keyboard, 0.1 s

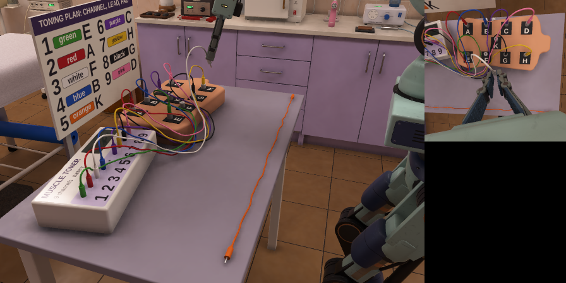R -4 316 1119, -27 96 2, 9 1 100, 11. Base. Camera 549, 0 49 87, 100 1 0

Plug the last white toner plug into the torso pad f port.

> a16 f3 s6 i1 e3 j3 x5
